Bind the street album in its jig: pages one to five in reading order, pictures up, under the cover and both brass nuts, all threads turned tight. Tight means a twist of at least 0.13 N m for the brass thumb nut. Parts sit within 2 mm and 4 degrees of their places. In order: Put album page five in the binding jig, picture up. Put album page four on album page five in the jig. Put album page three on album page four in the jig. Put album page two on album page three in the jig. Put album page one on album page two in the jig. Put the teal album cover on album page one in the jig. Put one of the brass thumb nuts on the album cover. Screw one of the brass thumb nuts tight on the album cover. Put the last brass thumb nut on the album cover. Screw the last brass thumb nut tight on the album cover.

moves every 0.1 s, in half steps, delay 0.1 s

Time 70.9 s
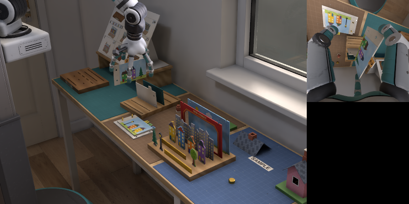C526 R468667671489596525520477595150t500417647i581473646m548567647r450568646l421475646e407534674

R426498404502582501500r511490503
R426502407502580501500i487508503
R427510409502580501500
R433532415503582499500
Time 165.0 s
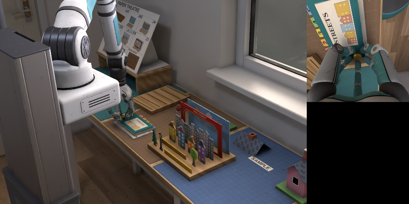C526 R455719669500600499411500545032t500476646i523492647m514519646r486520646l477493647e448561635

R501496498501398498500
R499498497501398498500
R499500497500398500500
R500500496500398500500
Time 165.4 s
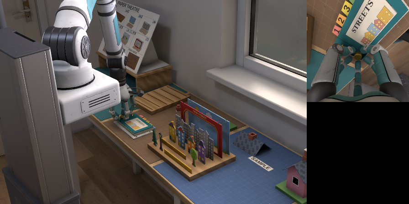C526 R455719669500600500408500460032t500476646i523492647m514519646r486520646l477493647e448561635

R499500497500398500500
R499498497500408500500
R499498497500446500500
hold
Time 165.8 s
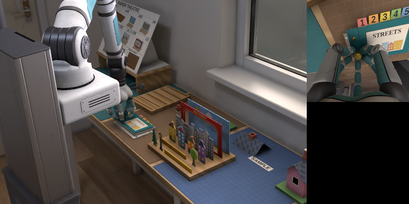C526 R455719669500600500452500412032t500476646i523493647m514519646r486520646l477493647e448561635

hold
Rl501500500
Rt500503500i496501500m498498500r502497500l504501500
Rt500504500i495502500m498497500r502496500l505501500
Ri495502500m498497500r503496500l505502500
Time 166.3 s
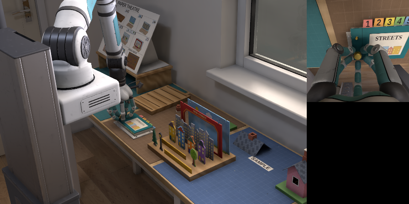C526 R455719669500600500458500409030t500477646i522493647m513519646r487519647l478493647e448561635

Rt500504500i496501499m498496500r503496500l504501499
Rt500502499i496501498m498497499r502497498l504501498
Rt500508496i487504493m493490494r507490493l513504493
Rt500511494i483506490m490487490r509487490l517505490
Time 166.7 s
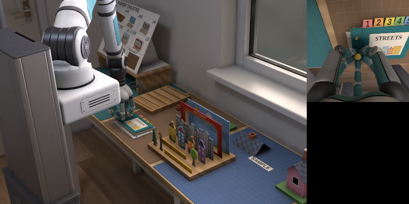C526 R455719669500600500458500409021t500481646i518494646m511515646r490515646l482494646e448561635

Rt500508496i486504492m493491494r507491494l513504493
R501498498500526500500t500508496i486504492r506491494l513504492
R501498498500568500500i485504492m494491494l514504492
R499498497500594500500r506490494
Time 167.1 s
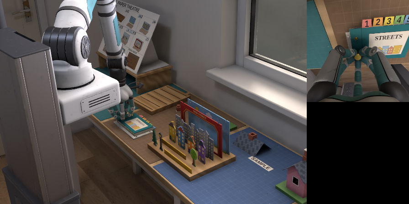C526 R455720669500600500451500413016t500483645i516495645m509513644r491513644l484495645e448561635

R499498497500602500500t500510495i483505490m492489492r508488492l516504490
R499498497500602500500t500511494i481506488m491488491r509486491l518505489
R499498497500602500500m491487491l519505489
R499498497500602500500m491488491r508486491l518505489
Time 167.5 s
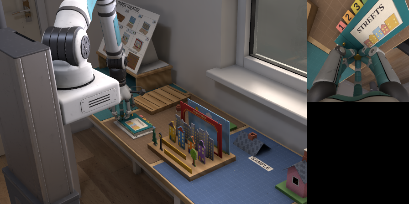C526 R455720669500600500402500479016t500483645i516495645m509512644r492513644l484495645e448561635

R500498496500602500500i482505489m491488492r508487491
R500498496500602500500
R500498496500602500500
R500498496500602500500t500510495m492489492r507487492l517504490
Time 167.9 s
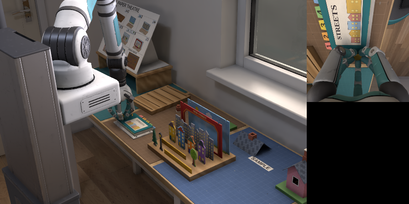C526 R455720669500600500411500545016t500483645i516495645m509512644r492513644l484495645e448561635

R500498496500602500500
R500498496500602500500
R500498496500602500500t500509495i484504490r507488492
R500498496500602500500i484504491m493490493l516504491
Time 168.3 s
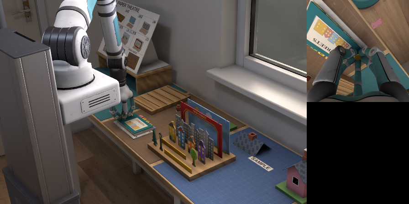C526 R455720669500600500477500597016t500483645i516495645m509513645r491513645l484495645e448561635

R499498494500602500500t500508495r506488493
R499498494500602500500l515504491
R498498496500602500500i485505491
R498498496500602500500i484505491m493489493l516504491
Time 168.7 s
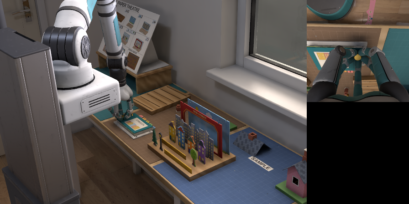C526 R455720669500600500552500585016t500483645i515495645m509513645r491513645l484495645e448561635

R499498494500602500500t500509495i484505490m493489492r507487491l517504490
R499498494500604500500
R499498497500604500500
R499498497500602500500
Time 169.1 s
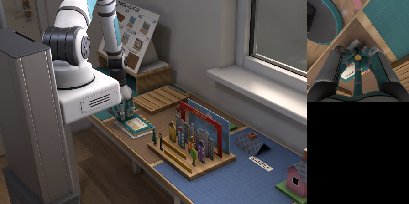C526 R455720669500600500594500533016t500483645i516495645m509513644r491513645l485495645e448561635

R498498496500602500500i482505489m492488492r507487492l517504490
R498498496500602500500i482506489
R499498497500602500500i483510489r507486491
R499498497500602500500i485514489
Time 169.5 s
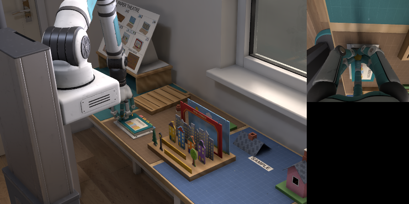C526 R455720669500600500590500457016t500484645i514490645m510513645r491513645l485495645e448561635

R499498497500602500500i487518489r506485491
R499498497500602500500i489520490
R500498496500602500500t500507496i488514491m492489492r505488493l514503492
R500496496500572500500t500503499i494505497m497494497r502494497l507502497
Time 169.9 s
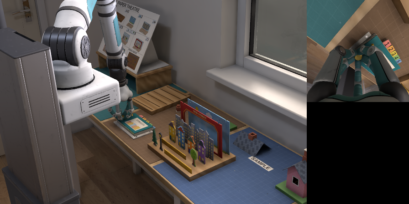C526 R455720669500600500525500403016t500484644i513490645m510514645r491513645l486495645e448561635

R500496496500530500500t500499500i500499500m501500500r501500500l501500500
R499496497r500501500l500500499
R499496497t500500499i501500499m501501499l500500499
Rt500500499m500501499r499501499l500500499
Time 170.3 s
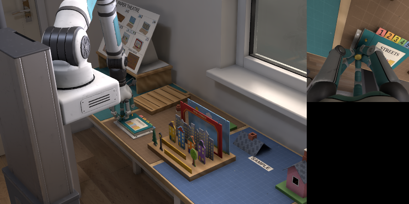C526 R455720669500600500502500400020t500482645i514487645m511515645r491515645l484495645e448561635

Rt500499500i502500500m501502500l499499500
Rt500497500i503500500m502503501r498502500l497499500
hold
Ri504501500r498503501l496499500
R501498498500498500500t500498501i505503501m501502501r497503501l496499501
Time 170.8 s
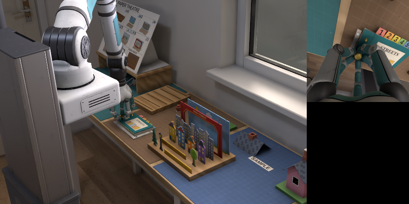C526 R455719669500600500502500400025t500479645i517488645m513517645r489516645l481494645e448561635

R501498498500468500500t500497501i505503501m501502501
R499496497500428500500t500497501i504503501m501502501r498502501l498499501
R499496497500406500500t500498501
R499498497500398500500r499501501
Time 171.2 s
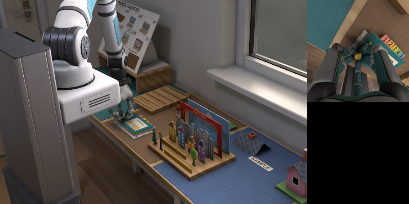C526 R455719669500600500537500407031t500476646i522491646m514519646r486519646l478493646e448561635

R499498497500398500500m501501500l499500500
R499498497502398501500
R501498498502398501500
R501498498500398500500i501501501
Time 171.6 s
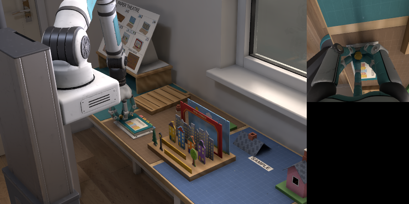C526 R455719669500600500592500461033t500476646i523492646m514520646r486520647l477492646e448561634

R499498497500398500500
R499498497500398500500
R499498497500398500500
R499498497500398500500
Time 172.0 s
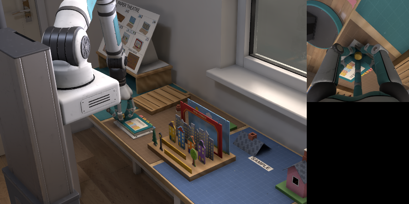C526 R455719669500600500593500537033t500476646i524493647m514520646r486520647l477492646e448561635

R499498497500398500500
R501498498500398500500
R501498498500398500500
R499498497500398500500
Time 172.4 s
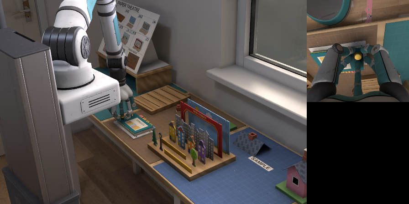C526 R455719669500600500531500595033t500476646i524493647m514520646r486520647l477492646e448561635

R499498497500398500500
R499498497500398500500
R499498497500398500500
R499498497500398500500
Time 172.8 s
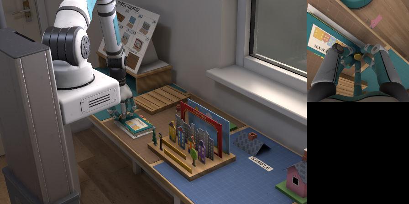C526 R455719669500600500455500589033t500476646i524493647m514520646r486520647l477492646e448561635

R499498497500398500500
R501498498500398500500
R501498498500398500500
R499498497500398500500
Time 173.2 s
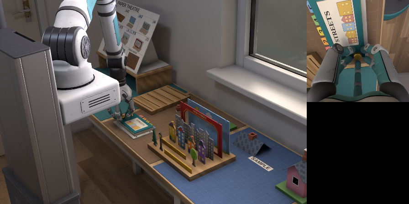C526 R455719669500600500409500541033t500476646i524493647m514520646r486520647l477492646e448561635

R499498497500398500500
R499498497500398500500
R499498497500398500500
R499500497500398500500
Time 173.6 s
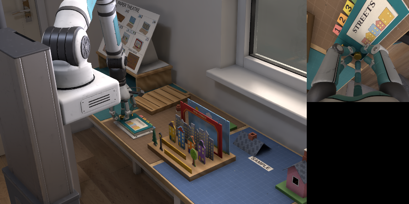C526 R455719669500600500410500456033t500476646i524493647m514520646r486520647l477492646e448561635

R499500497502398501500
R499498497502402501500
R501498498500434500500i500499500
R501500498500474500500
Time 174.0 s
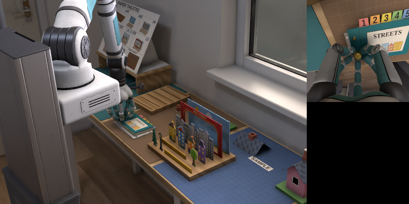C526 R455719669500600500456500410033t500476646i524493647m514520646r486520647l477492646e448561635

Ri500499500
R499498497
Rt500501500i499499500r501499500
Rt500504500i496501500m498497500r503496500l504501500
Rt500505500i495501500m497496500
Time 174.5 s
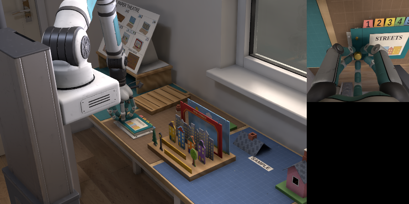C526 R455720669500600500458500409031t500477646i522493647m514520646r486519647l477493646e448561635

Rt500505500r503495500l504502500
Rt500504500i496501500m497496500r500499499l504502500
Rt500504497i493503496m496494496r505493495l507502496
R501498498500502500500t500505497i492503496m496494496r506492495l508502496
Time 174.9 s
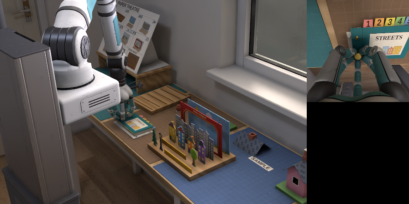C526 R455719669500600500458500409023t500482647i518494647m511516646r488517647l482494646e448561635

R499500497500534500500t500507497i491503496m495493496r508490495l508502496
R499500497500576500500t500507497i490503495m495493496r506492496l509503496
R500498496500598500500t500507497i489504495m494492496r506491496l510503496
R500500496500602500500t500508496i488505494m494491495r506490495l511503495
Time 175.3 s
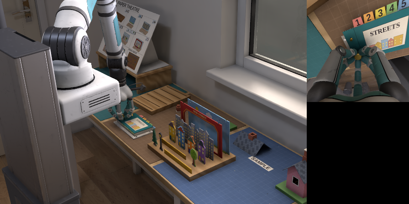C526 R455720669500600500421500439017t500483646i516494646m509513645r491513645l484496645e448561635

R499500497500602500500r506490494l511502494
R499500497500602500500t500506497i492504495m496494496r505493495l508501495
R500500496500602500500t500505498i493503496m497495497r504494496l507501496
R500500496500602500500i492504496m497494497r505493496
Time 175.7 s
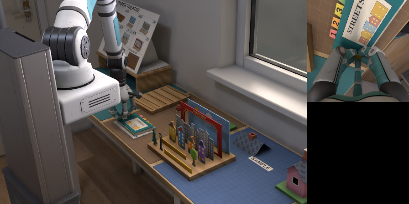C526 R455720669500600500400500502016t500483646i516494646m509513645r491513645l484495645e448561635

R500498496500602500500t500506497i491504495m496493496r505492495l509501496
R499500494500602500500r505491495
R499500497500602500500i492504495m496494496
R500498496500602500500t500505498i493504496m496495497r504492495l508501496
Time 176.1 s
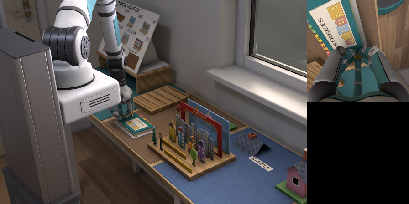C526 R455720669500600500437500578017t500483646i516494646m510513645r491513646l484495645e448561635

R499498494500602500500r504491495
R498500496499604502500i492504496
R499500497499604502500i493504496r503490495
R499498497500602500500t500504498r502491496l507500497
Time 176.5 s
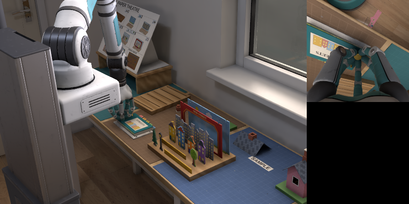C526 R455720669500600500511500599017t500483646i516494646m511513645r492514646l484495645e448561635

R498498496500602500500
R498500496500602500500t500503498i495504497m495498497l505499498
R499500497500604500500t500502499i498503499m495500499r502493497l504498499
R499498497500604500500t500503499m494500499l505497498
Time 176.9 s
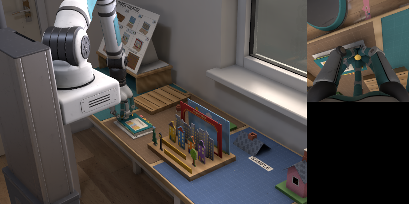C526 R455720669500600499571500571017t500483646i515494645m512512645r492514646l483496646e448561635

R500498496500602500500t500505498i495505497m493497497r501488495l508500496
R500500496501602498500
R499498497501600498500t500502499i496503498m496497498r501493497l504502498
R498498499502568501500t500501500i498502499m498499499r501498499l501500500
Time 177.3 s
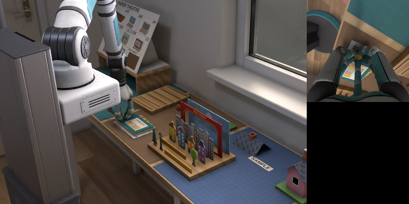C526 R455720669500600499600500501017t500484646i517494646m511514646r490512646l485494645e448561635

R501498498502528501500t500499500i500501500m499500500r502502500l499499501
R499496497i501500500m500501500r501501500l499498500
Rt500499500r500501500
Rt500499500i501500500m500501500r499501500l499499500
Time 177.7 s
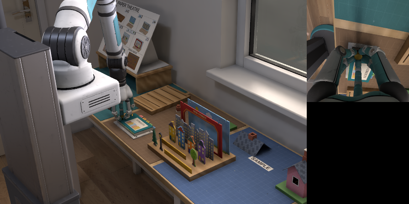C526 R455720669500600500598500480021t500482646i518493646m511515646r490515646l484493646e448561635

Rt500497500i502500500m501502500r498502500l497499500
Rt500494500i505499500m503504500r496505500l495498501
Rr496504500l495499501
hold
Rt500501500i499501500m500499500r500499500l500502500
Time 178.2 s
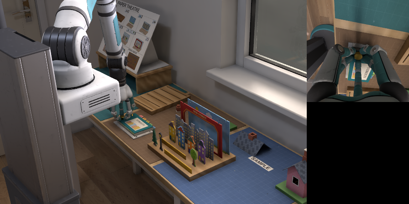C526 R455719669500600500598500480031t500476646i522493646m514519646r487519646l479492646e448561635

Rt500504500i496502500m497496500r502496500l504503500
Rt500504500
Rt500504500i496501500m497496500r502496500l505502500
Rt500504500i495501500m497496500r503496500l504501500
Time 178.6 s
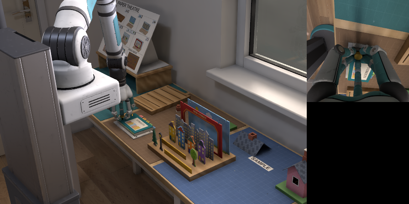C526 R455719669500600500598500480025t500479646i519494646m512516647r488517646l481494647e448561635

Rt500504500i496501500l503501500
Rt500503498i495502497m496495497r503496497l506502497
Rt500506496i489504493m493490493r507491493l512504493
R499500497500502500500t500508495i487505491m491488491r508489492l514504491
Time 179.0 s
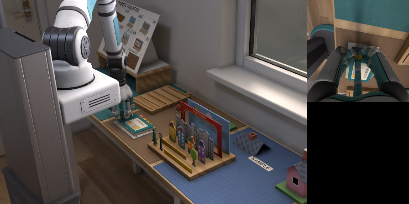C526 R455720669500600500598500480018t500483645i516494646m510514647r490513646l485495646e448561635

R499500497500522500500t500508495i486505491m491487491r508489492l515505491
R499500497500546500500t500511493i482507488m489484488r510486489l518506488
R499500497500560500500t500512493i481508488m487483487r511484488l520507487
R499500497500564500500t500514491i479510485m484482484r511481486l522506484
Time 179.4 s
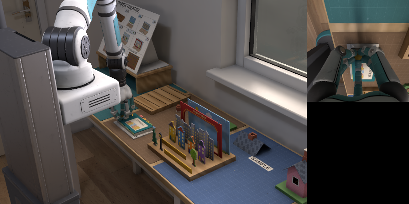C526 R455720669500600500588500452016t500484645i515492645m512511646r493514645l485497645e448561635

R499500497500564500500t500515491i478512484m482483483r511479485l524504484
R499498497500562500500i479513484m480484484r510479485l525500484
R499498497500542500500t500515491i480515484m478486484r509477484l526497484
R499498497500518500500i480517484r508476484l526496484
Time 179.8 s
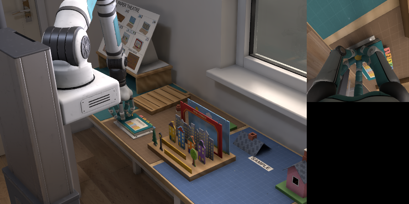C526 R455720669500600500562500422015t500485644i513491645m514509645r494515645l485500645e448561635

Rm477487483r507476484l527495483
Rt500516490i480518483m476487483l527495483
Rt500514492i482514486m480488486r508480487l524498486
Rt500506497i492506495m492494495r503491495l510499495
Rt500499500i500499500m501500500r501500500l500501500
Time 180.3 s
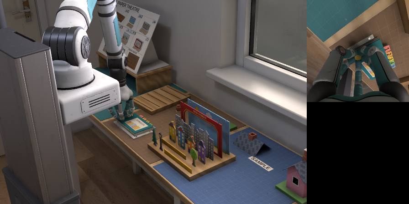C526 R455720669500600500559500419016t500484645i514491645m513510645r493514645l484498645e448561635

Rr500501500l499500500
Ri501500500m500501500
Rt500500499r499500499
Rt500498499i502501499m500502499r498501499l498498499
Rt500494500i506500500m502506500r495504500l494496500
Rt500493501i509501501m502509501r494504501l492494501
Rt500495502i509501502m501510502l494495502
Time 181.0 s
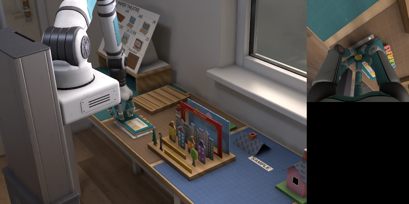C526 R455720669500600500559500419023t500480644i517491645m515513645r491517645l481497645e448561635

Rt500497502i509501502m501509502r497503502l495496502
R501488498t500498501i508501501m501508501r498502501
R502474497i507500501m501507501r498502501
R499458497t500499500i501500500m500501500
